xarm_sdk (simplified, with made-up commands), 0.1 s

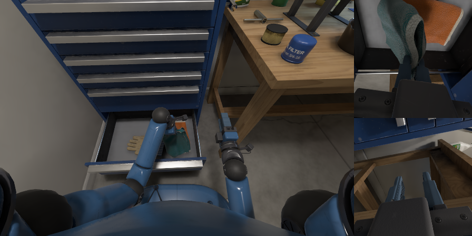R 459 -206 400, 100 0 0, 0 0 100, 36. L 498 14 220, 21 -24 -95, 98 6 20, 12. Base. Head 0 55. Camera 102 0 912, 57 0 -82, 0 -100 0
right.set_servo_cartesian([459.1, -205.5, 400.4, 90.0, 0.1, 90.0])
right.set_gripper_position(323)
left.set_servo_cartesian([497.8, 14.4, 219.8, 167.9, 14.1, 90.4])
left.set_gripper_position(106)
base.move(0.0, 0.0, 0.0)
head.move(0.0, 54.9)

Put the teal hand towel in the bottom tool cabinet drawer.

right.set_servo_cartesian([459.1, -205.5, 400.3, 90.0, 0.1, 90.0])
left.set_servo_cartesian([513.4, 14.5, 207.9, 168.7, 14.5, 90.6])
left.set_gripper_position(64)
